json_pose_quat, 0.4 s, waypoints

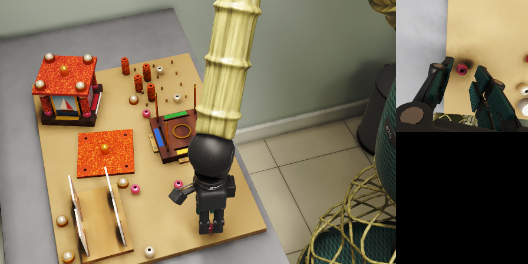R 598 87 71, 0 -1 -100, 0 -100 1, 38. Camera 691 693 1077, -7 -64 -76, -99 11 0
{"arm": {"position": [0.598, 0.087, 0.071], "rotation": [0.003, 1.000, 0.000, -0.002], "gripper": 0.038}}

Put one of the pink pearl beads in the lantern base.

{"arm": {"position": [0.598, 0.087, 0.044]}}
